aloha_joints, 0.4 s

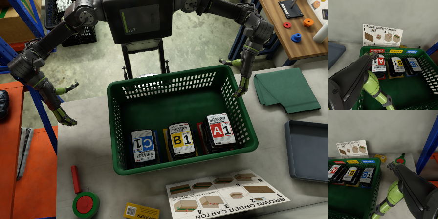R joints 12 61 19 118 90 -83 51, 413 -304 332, -2 71 -70, 98 -13 -16, 96, tips 15 -32 110, 21 126 111, 4 127 112, -13 127 108, -30 122 87. L joints 7 66 18 118 94 -76 51, 412 299 328, -4 -72 -69, -98 -11 17, 96, tips 15 36 107, 21 -129 108, 5 -129 109, -12 -130 105, -30 -124 84. Torso joints 456. Base. Camera 835 -33 1087, -40 7 -91, 19 98 -1
[0.124, 1.160, 0.313, 2.053, 1.643, -1.319, 0.882, 1.00, 0.015, 0.036, 0.107, 0.021, -0.129, 0.108, 0.005, -0.129, 0.109, -0.012, -0.130, 0.105, -0.030, -0.124, 0.084, 0.208, 1.063, 0.330, 2.051, 1.573, -1.446, 0.891, 1.00, 0.015, -0.032, 0.110, 0.021, 0.126, 0.111, 0.004, 0.127, 0.112, -0.013, 0.127, 0.108, -0.030, 0.122, 0.087, 0.456, 0.000, 0.000, 0.000]

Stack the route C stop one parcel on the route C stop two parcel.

done
